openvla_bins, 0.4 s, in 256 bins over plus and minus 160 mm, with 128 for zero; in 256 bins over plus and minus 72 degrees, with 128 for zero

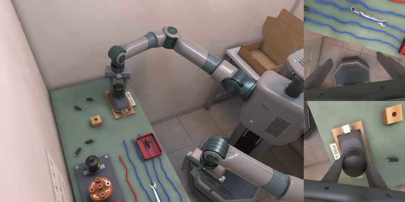R -189 -59 1298, -9 63 77, -100 -5 -8, 55. L 191 325 962, -8 63 77, -76 -54 35, 128. Base. Camera 1096, 9 -63 -77

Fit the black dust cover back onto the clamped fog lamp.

128 132 134 128 128 128 90 128 128 128 128 128 128 255 128 128 128
